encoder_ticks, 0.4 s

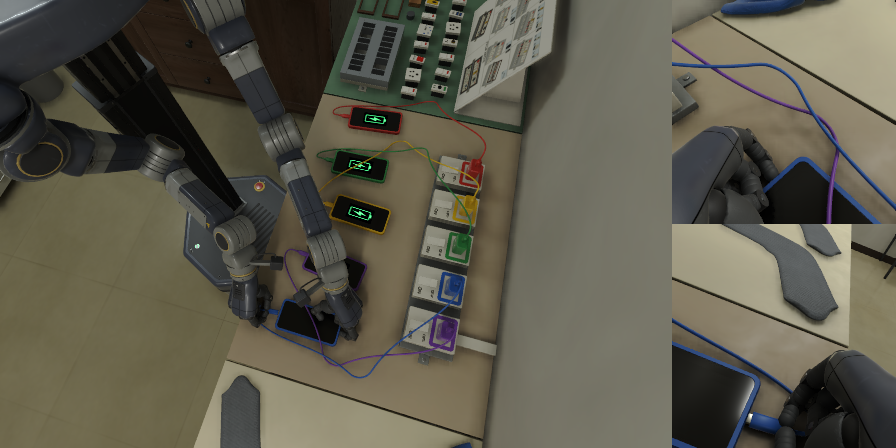R joints 88 -29 -89 93 -59 -64 80, 471 -152 -4, 30 13 -95, 37 -93 -1, 0, tips 16 40 106, 19 53 109, 7 45 62, -10 43 56, -22 42 51. L joints -17 41 -13 49 14 -53 37, 612 -78 3, -12 -44 -89, -99 -3 15, 30, tips 20 -16 107, 16 -78 109, 6 -44 74, -10 -40 66, -21 -39 59. Torso joints 580. Base. Camera 708 -115 920, -26 25 -93, 75 66 -4
3051,1713,1041,3111,1372,1321,2956,0,16,40,106,19,53,109,7,45,62,-10,43,56,-22,42,51,1856,2519,1897,2600,2206,1447,2473,30,20,-16,107,16,-78,109,6,-44,74,-10,-40,66,-21,-39,59,580,0,0,2048

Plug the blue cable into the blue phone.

3119,1659,994,3063,1293,1290,3023,0,21,63,88,25,30,89,7,45,62,-10,44,56,-21,42,51,1848,2505,1891,2591,2206,1453,2471,15,18,-15,106,20,-54,101,6,-44,74,-10,-40,65,-21,-38,59,579,0,0,2048
